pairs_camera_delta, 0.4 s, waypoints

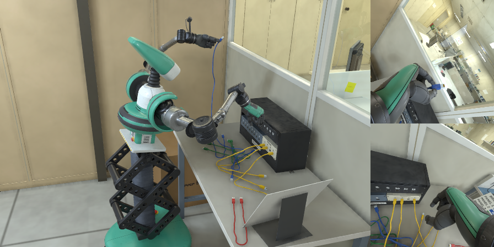R 360 3 1773, 5 81 58, 96 12 -26, 14, tips 15 26 124, 15 67 125, 7 44 74, -10 40 66, -21 39 59. L 195 -484 2020, 92 24 -32, -36 15 -92, 1, tips 13 -36 123, 16 -58 125, 7 -45 63, -10 -42 56, -22 -42 51. Base. Camera 1776, 0 -91 -41

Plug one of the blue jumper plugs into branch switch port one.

R: position x=+0 y=+0 z=+0 grip=+1 thumb thumb_x=+0 thumb_y=+0 thumb_z=+1 index index_x=+0 index_y=+0 index_z=+0 middle middle_x=+0 middle_y=+0 middle_z=-1 ring ring_x=+0 ring_y=+0 ring_z=+0 little little_x=+0 little_y=+0 little_z=-1 | L: position x=+0 y=+1 z=+1 rotation rx=+0.3 ry=-0.2 rz=+0.4 grip=-1 thumb thumb_x=+5 thumb_y=-20 thumb_z=-8 index index_x=+4 index_y=+21 index_z=-9 middle middle_x=+0 middle_y=+0 middle_z=+0 ring ring_x=+0 ring_y=+0 ring_z=+0 little little_x=+1 little_y=+1 little_z=+0 | base forward=+0 left=+0 turn_left=+0.0
